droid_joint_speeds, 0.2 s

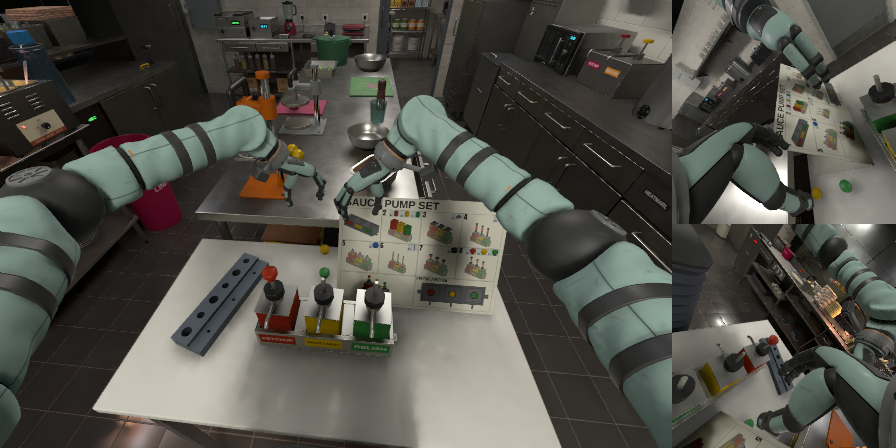R joints 80 22 -48 53 133 -103 -30, 533 -12 353, 0 1 -100, -26 97 1, 50, tips 12 8 104, 20 70 105, 5 70 105. L joints 81 47 -71 68 125 -65 -11, 596 119 335, 0 1 -100, -50 87 1, 59, tips 13 -3 104, 20 -75 105, 5 -75 105. Torso joints 381. Base. Head 6 41. Camera 89 -9 720, 74 8 -67, 10 -100 -1

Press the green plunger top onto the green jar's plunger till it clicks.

[-0.12, 0.19, 0.06, 0.19, 0.07, -0.03, -0.02, 0.38, 0.000, 0.000, 0.000, 0.000, 0.000, 0.000, 0.000, 0.000, 0.000, 0.11, -0.14, -0.08, -0.02, -0.10, 0.02, 0.17, 0.26, 0.000, 0.000, 0.000, 0.000, 0.000, 0.000, 0.000, 0.000, 0.000, 0.000, 0.000, 0.010, 0.00, 0.00, 0.00]
